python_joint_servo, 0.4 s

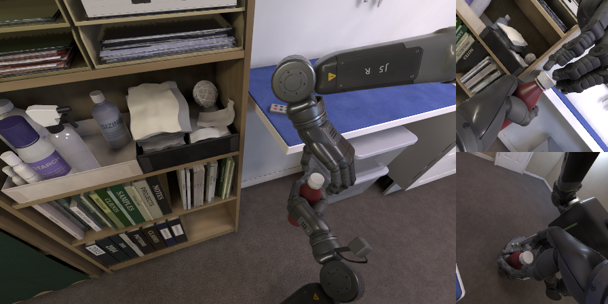R joints 149 6 -122 85 -26 108 26, 409 -61 192, 0 0 -100, -83 -56 0, 48, tips 15 17 125, 21 79 126, 4 80 125, -12 79 122, -27 80 109. L joints 30 3 -69 126 -61 -74 139, 439 -90 107, 71 -71 -1, -71 -71 -6, 4, tips 15 -34 122, 20 -59 123, 4 -48 121, -12 -54 122, -28 -63 108. Torso joints 127. Camera 209 216 556, 65 -21 -73, -31 -95 0
right.servo_j([2.593, 0.101, -2.128, 1.491, -0.459, 1.886, 0.455])
right.gripper.move(0.048)
right.move_thumb(0.015, 0.017, 0.125)
right.move_index(0.021, 0.079, 0.126)
right.move_middle(0.004, 0.080, 0.125)
right.move_ring(-0.012, 0.079, 0.122)
right.move_little(-0.027, 0.080, 0.109)
left.servo_j([0.523, 0.055, -1.199, 2.199, -1.066, -1.298, 2.423])
left.gripper.move(0.004)
left.move_thumb(0.015, -0.034, 0.122)
left.move_index(0.020, -0.059, 0.123)
left.move_middle(0.004, -0.048, 0.121)
left.move_ring(-0.012, -0.054, 0.122)
left.move_little(-0.028, -0.063, 0.108)
torso.move(0.127)

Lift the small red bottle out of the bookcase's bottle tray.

right.servo_j([2.563, 0.103, -2.131, 1.518, -0.482, 1.846, 0.467])
right.gripper.move(0.036)
right.move_thumb(0.015, 0.021, 0.125)
right.move_index(0.021, 0.071, 0.126)
right.move_middle(0.004, 0.072, 0.125)
right.move_ring(-0.012, 0.071, 0.122)
right.move_little(-0.027, 0.073, 0.109)
left.servo_j([0.523, 0.053, -1.199, 2.198, -1.063, -1.299, 2.418])
left.gripper.move(0.000)
left.move_thumb(0.016, -0.052, 0.116)
left.move_index(0.020, -0.048, 0.120)
left.move_little(-0.028, -0.062, 0.108)
